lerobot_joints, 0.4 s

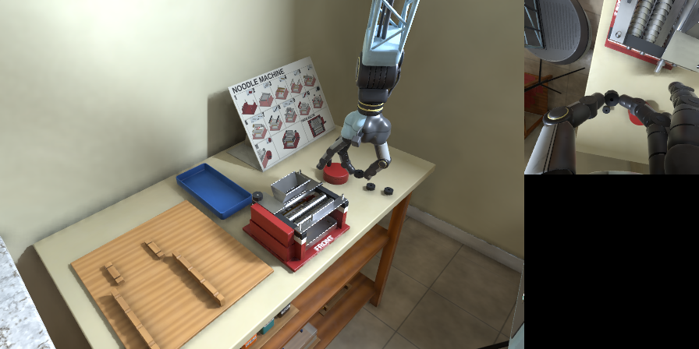R joints -7 39 -35 125 47 30 -68, 541 -193 138, 0 0 -100, 100 7 0, 22, tips 0 -24 175, 30 102 173, 0 22 178, -30 103 172. Torso joints 646. Base. Camera 275 586 697, 50 -64 -59, -80 -60 -3
{"j1.pos": -7.5, "j2.pos": 39.0, "j3.pos": -34.8, "j4.pos": 125.2, "j5.pos": 46.6, "j6.pos": 29.6, "j7.pos": -67.5, "grip.pos": 15, "thumb_x.pos": 0.0, "thumb_y.pos": -23.8, "thumb_z.pos": 175.4, "index_x.pos": 30.3, "index_y.pos": 102.1, "index_z.pos": 173.0, "middle_x.pos": 0.0, "middle_y.pos": 22.0, "middle_z.pos": 177.7, "ring_x.pos": -30.3, "ring_y.pos": 103.5, "ring_z.pos": 172.4, "t1.pos": 645.7, "forward.pos": 0.0, "left.pos": 0.0, "turn_left.pos": 0.0}

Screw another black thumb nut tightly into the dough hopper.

{"j1.pos": -14.2, "j2.pos": 41.1, "j3.pos": -36.4, "j4.pos": 115.1, "j5.pos": 40.2, "j6.pos": 37.1, "j7.pos": -64.7, "grip.pos": 5, "thumb_x.pos": 0.0, "thumb_y.pos": -16.5, "thumb_z.pos": 173.5, "index_x.pos": 30.3, "index_y.pos": 95.3, "index_z.pos": 175.8, "middle_x.pos": 0.0, "middle_y.pos": 11.8, "middle_z.pos": 174.8, "ring_x.pos": -30.3, "ring_y.pos": 95.5, "ring_z.pos": 175.7, "t1.pos": 646.8, "forward.pos": 0.0, "left.pos": 0.0, "turn_left.pos": 0.0}
